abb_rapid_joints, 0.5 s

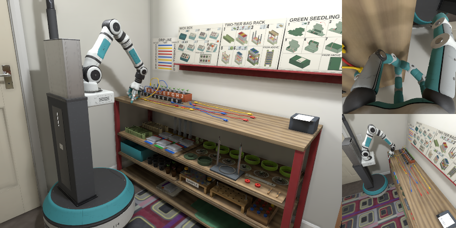R joints -6 26 115 23 51 -134, 480 128 800, -21 28 -94, -51 79 35, 0, tips 0 -5 132, 98 -32 140, 6 4 133, -5 4 134, -106 -34 136. Torso joints 563. Base. Camera -622 -1312 1173, 71 65 -27, 68 -74 2
MoveAbsJ [-5.6,26.2,115.5,23.0,51.5,-134.0], vmax, fine, tool0;
g_MoveTo 0.0;
Set_thumb [0.0,-5.3,132.4];
Set_index [98.5,-32.0,140.1];
Set_middle [6.3,3.8,133.0];
Set_ring [-5.1,4.2,133.9];
Set_little [-105.6,-34.1,135.7];
Set_torso [562.9];
Set_base [0.0,0.0,0.0];

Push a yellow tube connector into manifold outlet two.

MoveAbsJ [-10.0,19.0,116.6,15.5,50.3,-125.0], vmax, fine, tool0;
Set_thumb [0.0,0.8,124.6];
Set_index [95.4,-31.1,141.5];
Set_middle [0.2,-0.1,125.1];
Set_ring [0.9,-1.7,126.0];
Set_little [-101.7,-33.3,138.1];
Set_base [0.0,-0.1,0.0];
